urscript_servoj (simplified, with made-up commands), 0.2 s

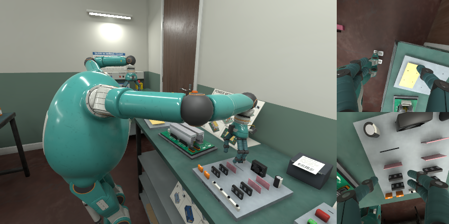R joints 83 77 -70 78 -81 93 -59, 498 -416 93, -14 0 -99, -18 -98 2, 64, tips 0 -41 145, 12 39 147, -12 40 147. L joints 109 123 -81 132 -66 94 42, 267 403 219, -1 0 -100, 99 15 -1, 105, tips 0 62 145, 12 -61 147, -12 -61 147. Torso joints 465. Base. Camera -19 -864 482, 41 86 -31, 91 -42 2
right: servoj([1.4542, 1.3358, -1.2195, 1.3639, -1.4193, 1.6268, -1.0298])
right: rq_move(126)
right: set_thumb([0.000, -0.041, 0.145])
right: set_index([0.012, 0.039, 0.147])
right: set_middle([-0.012, 0.040, 0.147])
left: servoj([1.9039, 2.1463, -1.4073, 2.3106, -1.1506, 1.6465, 0.7371])
left: rq_move(42)
left: set_thumb([0.000, 0.062, 0.145])
left: set_index([0.012, -0.061, 0.147])
left: set_middle([-0.012, -0.061, 0.147])
set_torso([0.465])
set_base([0.000, 0.000, 0.0000])

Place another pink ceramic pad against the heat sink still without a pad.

right: servoj([1.4302, 1.3288, -1.2230, 1.3613, -1.4257, 1.6000, -1.0280])
right: rq_move(125)
right: set_thumb([0.000, -0.042, 0.145])
right: set_index([0.012, 0.040, 0.147])
left: rq_move(41)
left: set_thumb([0.000, 0.061, 0.145])
